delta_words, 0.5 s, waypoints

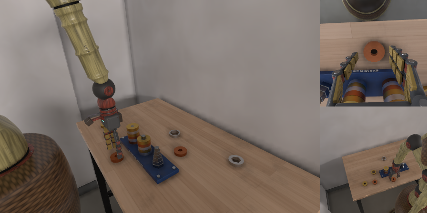R -222 484 655, 0 100 0, -56 0 83, 76. Base. Camera 533, -2 41 91, 100 6 0

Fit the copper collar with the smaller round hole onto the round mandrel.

R right 1 down 13 away 1 tipaway 0
